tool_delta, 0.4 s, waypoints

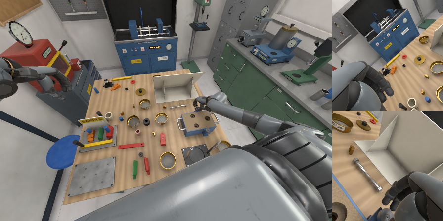R 245 684 524, -1 100 0, -47 -1 88, 32, tips 17 23 123, 26 71 124, 6 71 124, -13 41 58. L -388 301 304, 0 100 1, 13 1 -99, 26, tips 16 -25 124, 25 -68 124, 6 -68 125, -13 -40 67. Base. Head -22 54. Camera 1647, 0 81 59, 100 0 0

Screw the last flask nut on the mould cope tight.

R497500498500500445499t500502501i500499501m500499501r500499509 L499499500500500500501t500500500i500500500m500500500r500500500 B500500500
